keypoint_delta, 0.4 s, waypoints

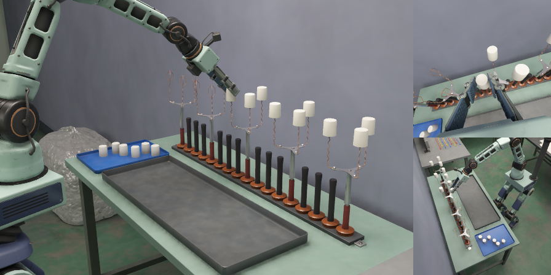R 67 364 1579, 59 71 37, 53 0 -85, 32. Base. Camera 696, -1 32 95, 100 2 0

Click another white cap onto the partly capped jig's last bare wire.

R500506497490500514507500493 B500500500
